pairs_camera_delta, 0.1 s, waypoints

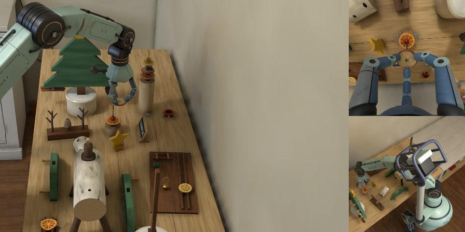R -199 -64 1822, -8 82 57, 42 -50 76, 35, tips 0 -24 145, 23 12 145, -22 13 145. Base. Camera 1147, 8 -82 -57

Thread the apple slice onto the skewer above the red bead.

position x=-5 y=+1 z=+0 rotation rx=-0.3 ry=+0.2 rz=+0.2 grip=-14 thumb thumb_x=+0 thumb_y=+2 thumb_z=+0 index index_x=-4 index_y=-2 index_z=-2 middle middle_x=+4 middle_y=-2 middle_z=-2 | base forward=+0 left=+0 turn_left=+0.0
